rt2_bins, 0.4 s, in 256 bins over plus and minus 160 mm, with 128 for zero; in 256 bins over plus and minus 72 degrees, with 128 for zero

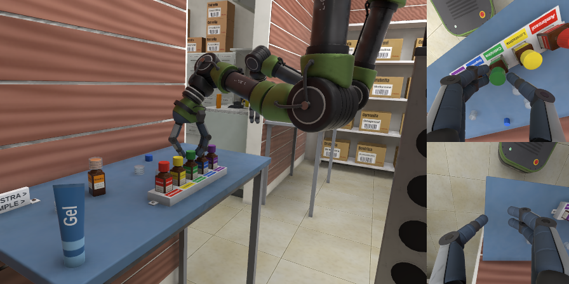R 477 -182 945, -3 6 -100, -42 90 7, 34, tips 0 -26 145, 12 25 147, -12 25 147. L 417 229 887, -2 -6 -100, 39 92 -7, 29, tips 0 24 145, 12 -23 146, -12 -22 146. Base. Camera -155 765 1091, 66 -72 -22, -73 -68 4

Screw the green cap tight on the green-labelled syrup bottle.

0 128 128 128 128 128 128 186 128 128 128 128 128 128 128 128 128 128 129 129 129 128 151 220 128 120 126 128 134 127 128 133 127 128 128 128
